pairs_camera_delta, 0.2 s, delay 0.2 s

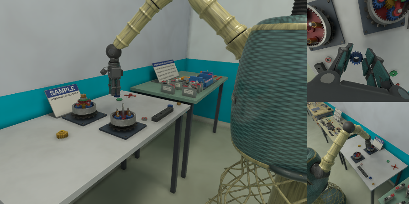R -231 -63 1154, -5 94 34, -49 -32 81, 36. Base. Camera 483, 3 -94 -33

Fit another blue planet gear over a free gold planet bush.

position x=+3 y=+25 z=-94 rotation rx=-0.7 ry=+14.3 rz=+4.6 grip=-9 | base forward=+0 left=+0 turn_left=+0.0
